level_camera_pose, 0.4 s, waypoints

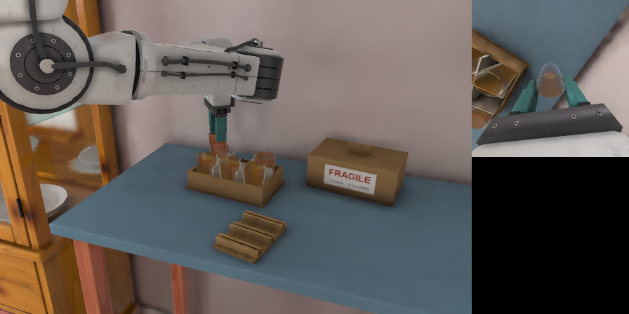R -50 382 1054, 0 100 0, -31 0 95, 52. Base. Camera 461, 0 39 92, 100 0 0
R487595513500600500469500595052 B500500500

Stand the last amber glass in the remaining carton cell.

R489578509500600500469500595046
